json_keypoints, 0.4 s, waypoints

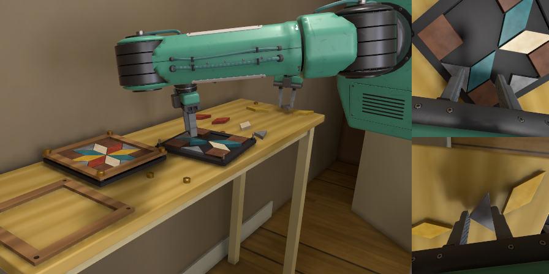R 574 -442 897, 0 0 -100, -94 -33 0, 36. L 579 133 914, -8 -11 -99, -83 55 0, 52. Base. Camera -171 976 1280, 60 -73 -33, -76 -64 4
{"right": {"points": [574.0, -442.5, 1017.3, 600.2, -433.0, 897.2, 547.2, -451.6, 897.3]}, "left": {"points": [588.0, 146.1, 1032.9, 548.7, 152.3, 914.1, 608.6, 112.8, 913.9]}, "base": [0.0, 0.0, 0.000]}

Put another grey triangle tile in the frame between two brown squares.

{"right": {"points": [571.4, -379.8, 1052.3, 579.6, -374.6, 932.3, 562.3, -384.7, 932.3]}, "left": {"points": [611.5, 129.4, 1046.1, 573.6, 137.6, 927.0, 634.0, 98.9, 926.7]}, "base": [-0.1, -0.1, 0.000]}
